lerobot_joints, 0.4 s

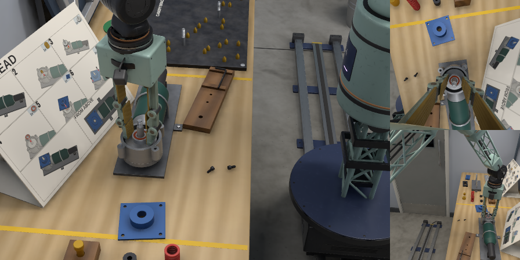R joints -39 47 92 -1 42 -35, 694 524 93, 0 -2 -100, 96 -28 0, 46. Torso joints 164. Camera 485 1420 889, 7 -75 -66, -100 -9 0
{"j1.pos": -38.5, "j2.pos": 46.8, "j3.pos": 91.7, "j4.pos": -1.0, "j5.pos": 42.2, "j6.pos": -34.6, "grip.pos": 26, "t1.pos": 164.0}

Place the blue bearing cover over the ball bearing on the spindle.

{"j1.pos": -38.6, "j2.pos": 46.5, "j3.pos": 91.6, "j4.pos": -1.0, "j5.pos": 42.6, "j6.pos": -34.4, "grip.pos": 26, "t1.pos": 164.0}
